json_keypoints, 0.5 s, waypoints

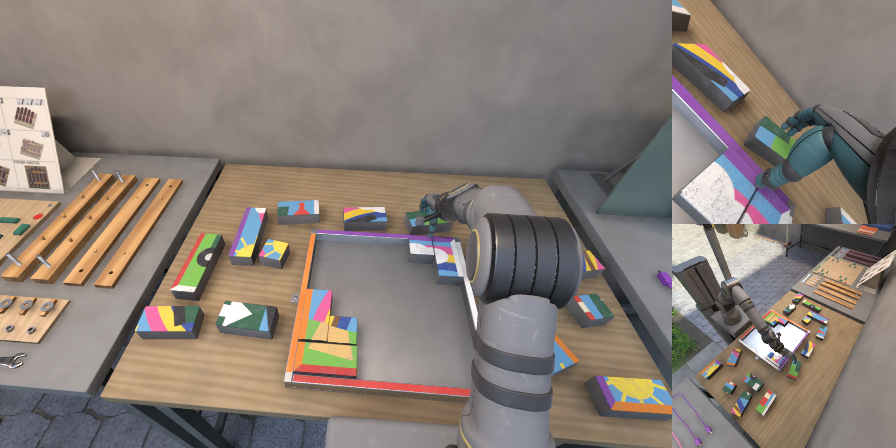R 625 -28 81, 12 2 -99, 99 9 12, 70, tips 12 -2 104, 18 81 105, 3 81 105. Base. Camera 21 164 669, 70 5 -71, 7 -100 0
{"arm": {"points": [610.2, -30.4, 200.4, 580.3, -32.3, 75.8, 668.9, -24.0, 86.7], "thumb": [12.5, -1.6, 104.5], "index": [18.2, 80.5, 105.3], "middle": [3.2, 80.6, 105.4]}, "base": [0.0, 0.0, 0.000]}

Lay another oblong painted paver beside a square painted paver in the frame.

{"arm": {"points": [680.6, -49.1, 197.4, 638.6, -58.5, 76.9, 725.1, -38.5, 77.9], "thumb": [12.6, -0.8, 104.5], "index": [18.1, 80.7, 105.3], "middle": [3.3, 80.8, 105.4]}, "base": [0.0, 0.1, 0.000]}
